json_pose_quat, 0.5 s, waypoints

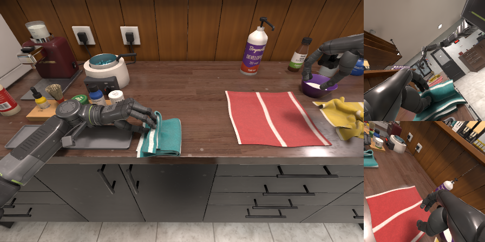R 524 -356 1092, 8 5 -100, 87 49 10, 29, tips 15 25 124, 24 69 125, 6 69 125, -10 40 66, -21 39 59. L 479 95 961, -2 -80 -60, 1 60 -80, 17, tips 15 -31 124, 23 -63 126, 6 -64 125, -10 -40 62, -21 -39 56. Base. Head 0 39. Camera 122 -1 1332, 72 0 -70, 0 -100 0
{"right": {"position": [0.524, -0.356, 1.092], "rotation": [0.023, 0.502, 0.863, 0.043], "gripper": 0.029, "thumb": [0.015, 0.025, 0.124], "index": [0.024, 0.069, 0.125], "middle": [0.006, 0.069, 0.125], "ring": [-0.010, 0.040, 0.066], "little": [-0.021, 0.039, 0.059]}, "left": {"position": [0.479, 0.095, 0.961], "rotation": [0.005, -0.007, -0.893, 0.450], "gripper": 0.017, "thumb": [0.015, -0.031, 0.124], "index": [0.023, -0.063, 0.126], "middle": [0.006, -0.064, 0.125], "ring": [-0.010, -0.040, 0.062], "little": [-0.021, -0.039, 0.056]}, "base": [0.000, 0.000, 0.000], "head": [-0.002, 0.681]}

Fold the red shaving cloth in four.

{"right": {"rotation": [0.023, 0.503, 0.863, 0.041], "thumb": [0.015, 0.024, 0.124], "little": [-0.020, 0.039, 0.059]}, "left": {"gripper": 0.034, "thumb": [0.015, -0.023, 0.124], "index": [0.024, -0.072, 0.125], "middle": [0.007, -0.071, 0.126], "ring": [-0.010, -0.040, 0.066], "little": [-0.022, -0.039, 0.059]}}
